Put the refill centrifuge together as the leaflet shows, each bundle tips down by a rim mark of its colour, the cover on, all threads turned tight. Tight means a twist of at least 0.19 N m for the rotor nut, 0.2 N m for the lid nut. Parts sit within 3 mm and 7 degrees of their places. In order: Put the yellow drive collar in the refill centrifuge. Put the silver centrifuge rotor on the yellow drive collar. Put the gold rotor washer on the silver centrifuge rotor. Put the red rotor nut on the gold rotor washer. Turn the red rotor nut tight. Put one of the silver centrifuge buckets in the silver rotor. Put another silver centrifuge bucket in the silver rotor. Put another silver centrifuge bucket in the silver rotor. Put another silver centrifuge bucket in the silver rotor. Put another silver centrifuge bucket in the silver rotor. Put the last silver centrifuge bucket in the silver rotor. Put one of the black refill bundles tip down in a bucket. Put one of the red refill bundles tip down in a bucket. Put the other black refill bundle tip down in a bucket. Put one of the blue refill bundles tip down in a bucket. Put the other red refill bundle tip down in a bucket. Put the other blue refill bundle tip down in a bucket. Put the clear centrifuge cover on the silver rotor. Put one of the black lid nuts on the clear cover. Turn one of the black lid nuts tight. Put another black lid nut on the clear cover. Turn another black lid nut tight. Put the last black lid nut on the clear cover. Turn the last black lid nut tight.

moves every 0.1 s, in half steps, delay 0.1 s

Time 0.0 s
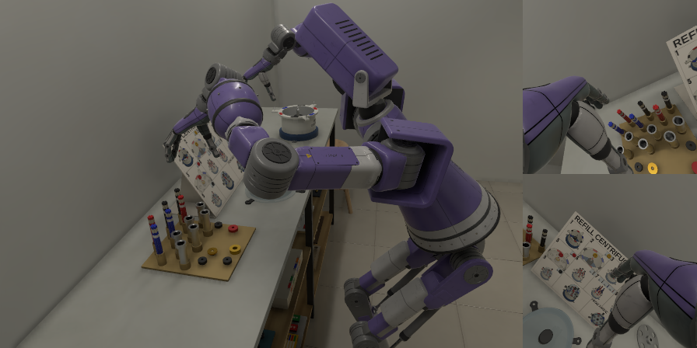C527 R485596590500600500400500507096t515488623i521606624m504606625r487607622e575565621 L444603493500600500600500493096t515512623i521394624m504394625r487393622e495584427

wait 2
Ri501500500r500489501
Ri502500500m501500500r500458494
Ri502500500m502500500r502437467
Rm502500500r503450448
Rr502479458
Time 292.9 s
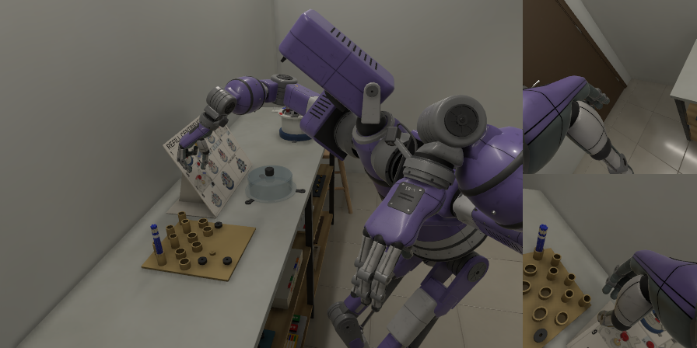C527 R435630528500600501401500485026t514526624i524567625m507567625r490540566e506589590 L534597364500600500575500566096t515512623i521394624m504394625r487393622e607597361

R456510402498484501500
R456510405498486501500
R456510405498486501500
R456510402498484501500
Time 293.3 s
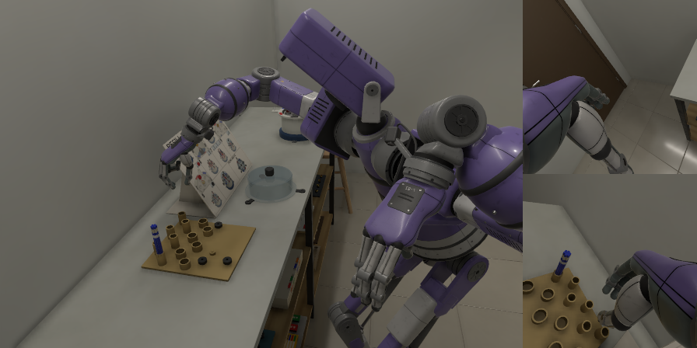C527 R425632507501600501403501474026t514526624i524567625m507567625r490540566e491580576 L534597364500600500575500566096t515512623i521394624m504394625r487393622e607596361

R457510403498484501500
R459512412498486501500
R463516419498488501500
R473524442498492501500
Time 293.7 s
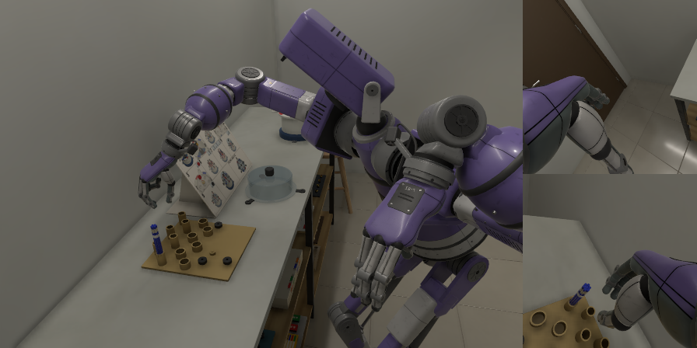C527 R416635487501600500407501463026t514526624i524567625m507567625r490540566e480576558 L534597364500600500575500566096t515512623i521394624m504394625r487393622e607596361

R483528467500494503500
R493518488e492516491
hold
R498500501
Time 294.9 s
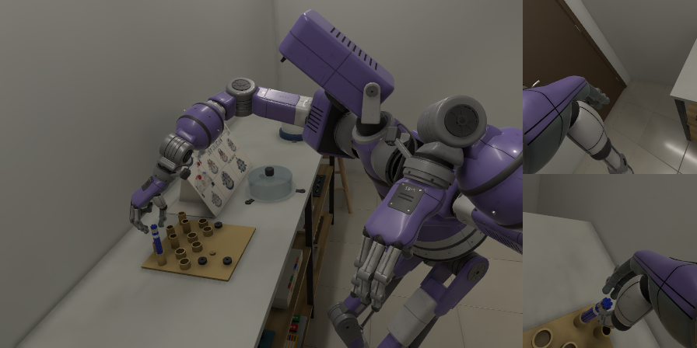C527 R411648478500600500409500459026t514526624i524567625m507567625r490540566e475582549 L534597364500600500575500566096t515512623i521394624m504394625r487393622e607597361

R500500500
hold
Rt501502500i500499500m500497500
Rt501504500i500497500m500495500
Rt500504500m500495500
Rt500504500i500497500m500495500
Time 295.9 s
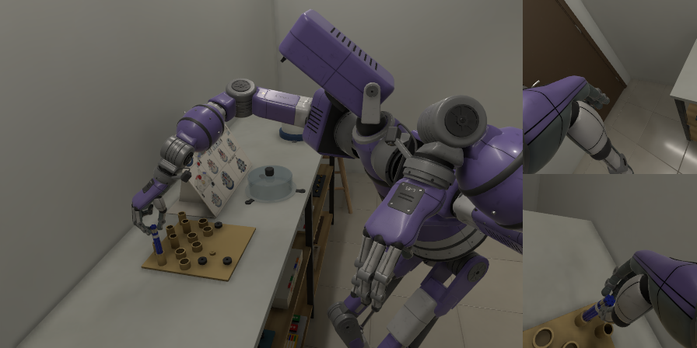C527 R411649478500600500409500459014t515532624i524562625m507559626r490540566e475583549 L534597364500600500575500566096t515512623i521394624m504394625r487393622e607597361

Ri500496500
Ri500496501m500501500
Ri500498500
Rt500508498i499499499m499498499
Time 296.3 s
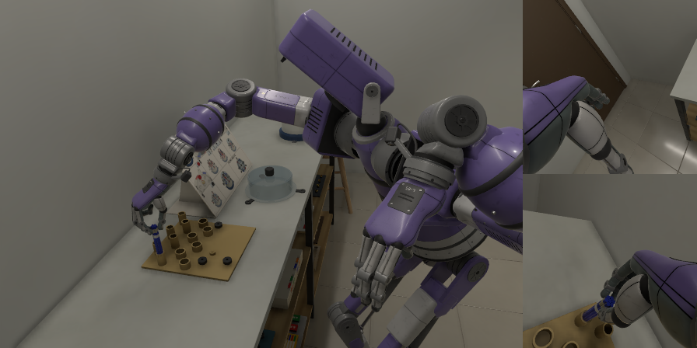C527 R411649478500600500409500459014t515530625i524558626m507559625r490540566e475583549 L534597364500600500575500566096t515512623i521394624m504394625r487393622e607597361

Rt501512497i499498498m499495498r500500497
Rt501509498m500497499
Rt501508498i499495498m500496498r500500497
Rt501509498i499494498m500495498r500500497
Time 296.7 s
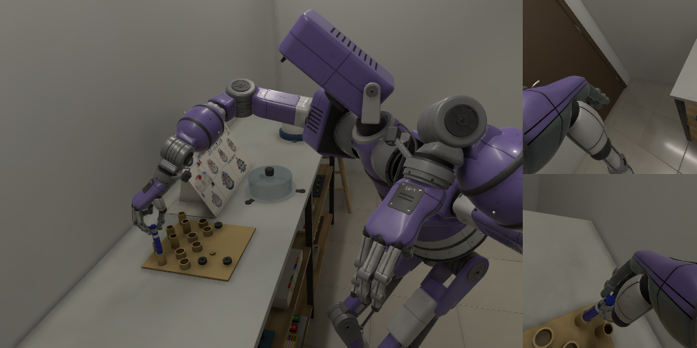C527 R411649478500600500409500459011t515533624i524559625m506559625r490540563e475583549 L534597364500600500575500566096t515512623i521394624m504394625r487393622e607597361

Rt501510497
Rt501511497i499494498m500495498r500500497
Rr500501497
R500494500
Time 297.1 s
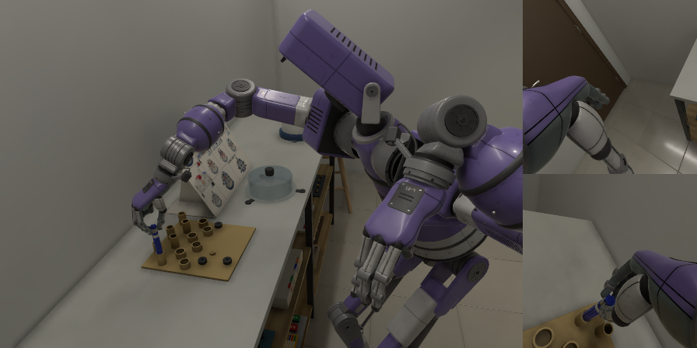C527 R411649478500600500409500459010t515533624i524559625m506558625r490540560e475583549 L534597364500600500575500566096t515512623i521394624m504394625r487393622e607597361

R500470500
R500442500r500501498
R503420500
R510410502
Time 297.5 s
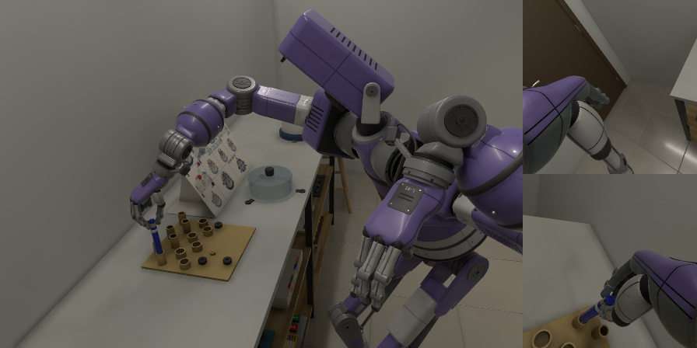C527 R411642478500600500409500459010t515533624i524559625m506558625r490542557e476580550 L534597364500600500575500566096t515512623i521394624m504394625r487393622e607597361

R533416512
R558430520e526476541
R571448524t501511497i499493498m499494498r500501499
R571466524t502513496i498492498
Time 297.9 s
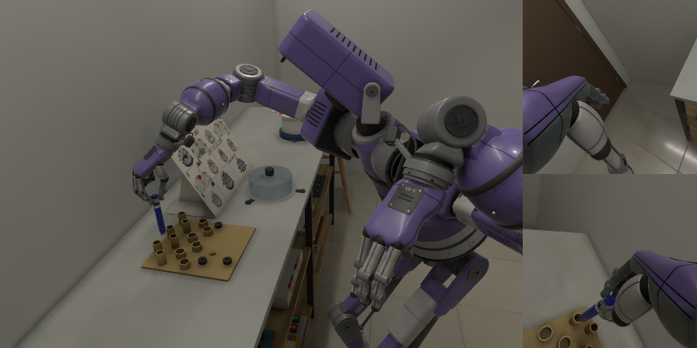C527 R418624480500600499409500459010t515533624i524559625m506558625r490542556e480573555 L534597364500600500575500566096t515512623i521394624m504394625r487393622e607597361

R563476521t502515495i498492497m500493497
R545484515t502516495i498491497m500493497
R525492508
Rt501513496i499493497m499494497
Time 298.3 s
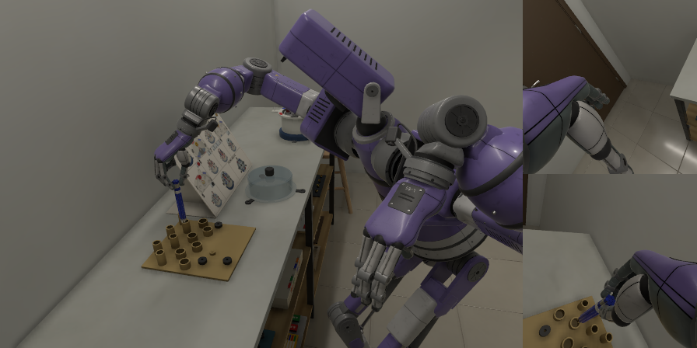C527 R432618485500600499409499459010t515533624i523558625m506558625r490543555e486570564 L534597364500600500575500566096t515512623i521394624m504394625r487393622e607597361

Rt501510497i499494498m500495498
hold
B500499499
B498497493
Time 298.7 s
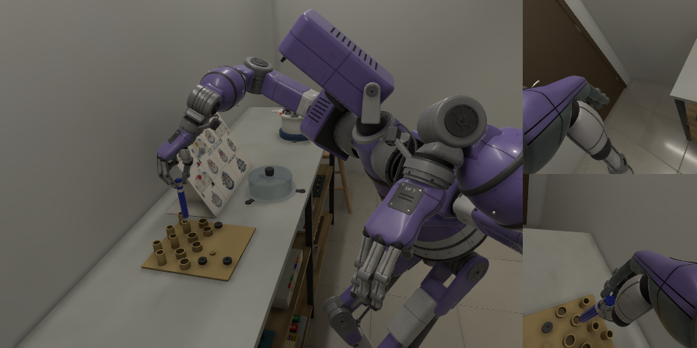C527 R433618485500600500409500459010t515533624i524558625m506558625r490543555e487570565 L534597364500600500575500566096t515512623i521394624m504394625r487393622e607597361

B494492482
B490486468
B487481456
R501500504 B484477445
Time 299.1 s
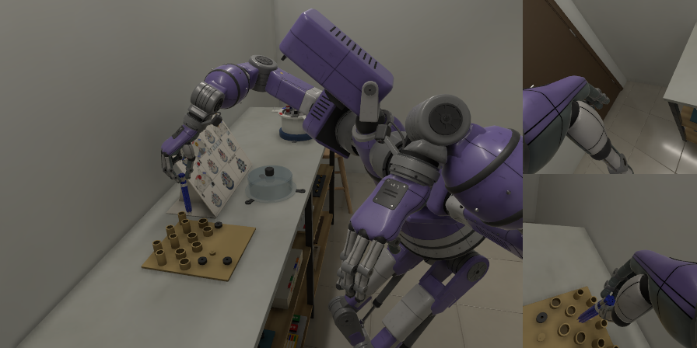C527 R434618496500600500407500464010t515533624i524558625m506558625r490543555e492570573 L529597370500600500578500562096t515512623i521394624m504394625r487393622e601597363

B481473436
B479471430
B478469426
B478469427
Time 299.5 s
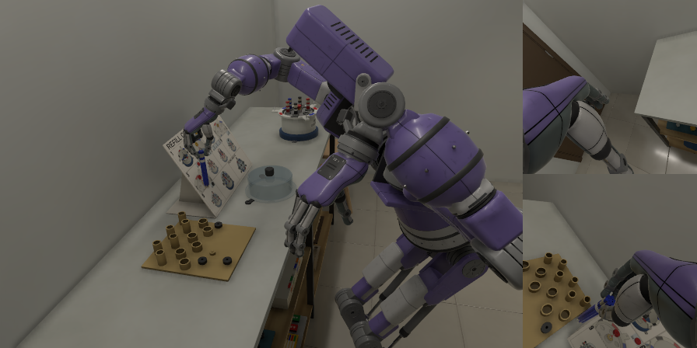C527 R443618537500600500402500482010t515533624i524558625m506558625r490543555e515570602 L513597395500600500589500546096t515512623i521394624m504394625r487393622e582597375

B478470428
B479472431
B481475439
B484478447
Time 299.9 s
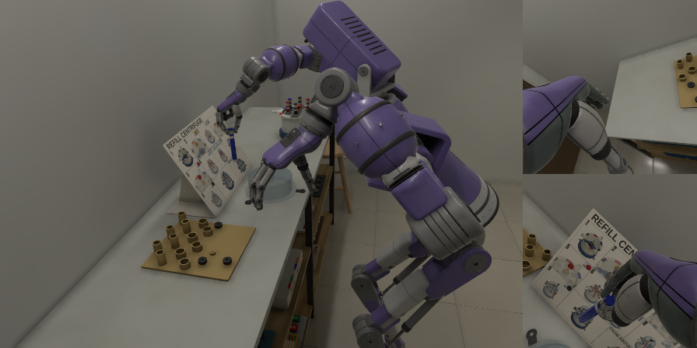C527 R464618582500600499400500504010t515533624i524558625m506558625r490543555e548570629 L500597428500600500597500526096t515512623i521394624m504394625r487393622e564597392

B488482457
B492487469
B495492483
hold
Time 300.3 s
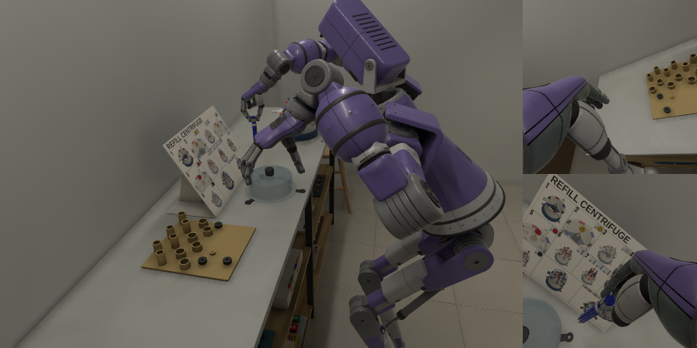C527 R481618607500600499402500518010t515533624i524558625m506558625r490543555e570570641 L497597449500600500599500513096t515512623i521394624m504394625r487393622e554597405

hold
hold
hold
hold
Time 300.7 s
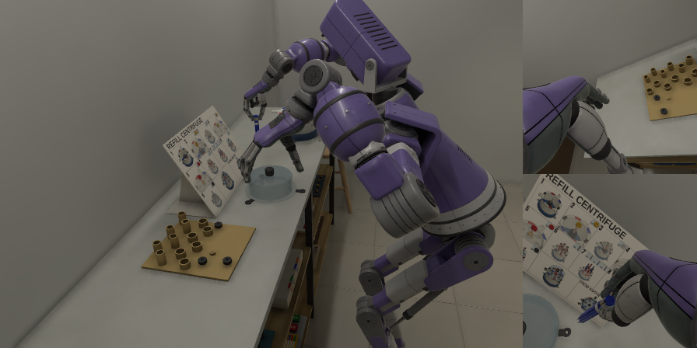C527 R482618608500600499402500518010t515533624i524558625m506558625r490543555e572570642 L496597450500600500599500512096t515512623i521394624m504394625r487393622e554597406

hold
hold
R516498529500502500500
R532496559
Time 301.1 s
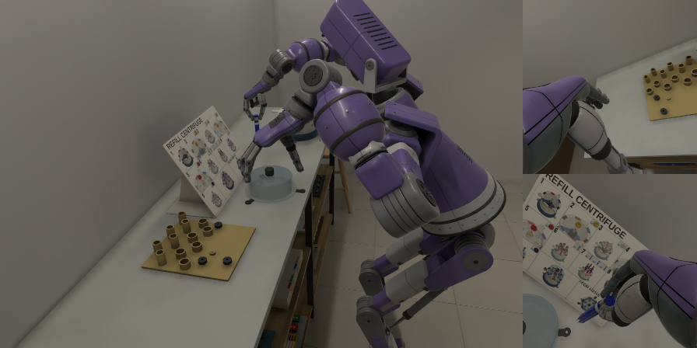C527 R482618608500600499402500519010t515533624i524558625m506558625r490543555e572570642 L496597450500600500599500512096t515512623i521394624m504394625r487393622e554597406

R545496580500504500500
R548496590500506500500
R550496593500506500500
R550496593502504499500t501511497i499493498
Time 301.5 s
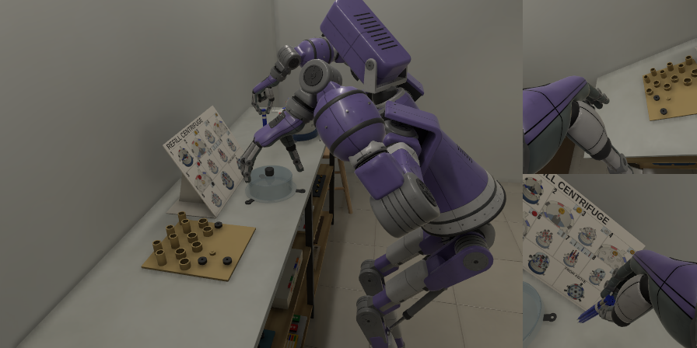C527 R491617624500600499402500522010t515533624i524558625m506558625r490543555e585575648 L496597450500600500599500512096t515512623i521394624m504394625r487393622e554597406

R553494596502504499500t501510497
R552494595499506498500t501511496
R550494593500506500500t501513496i498493497m499494497
R552496595502506499500t502515496i498492497m499493497
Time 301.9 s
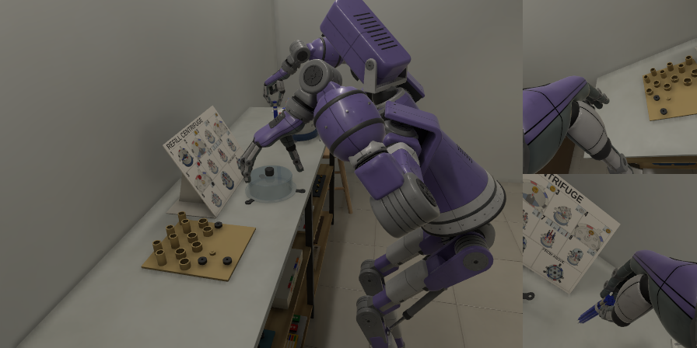C527 R502616645500600499403500525010t515533624i524558625m506558625r490543555e599583651 L496597450500600500599500512096t515512623i521394624m504394625r487393622e554597406

R550496593502506499500t502516495
R549494592m500493497
R550494593502504499500i498491497
R550494596500506500500
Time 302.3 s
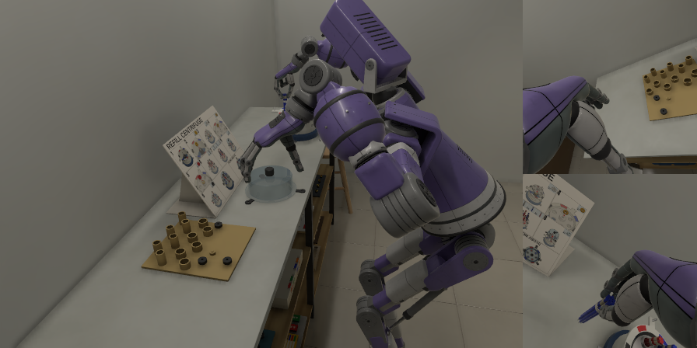C527 R514615665500600500404500528009t515533624i524558625m506557625r490543555e608590652 L496597450500600500599500512096t515512623i521394624m504394625r487393622e554597406

R549496592500506500500
R552496595502506499500
R549494592502506499500
R550494593502506499500
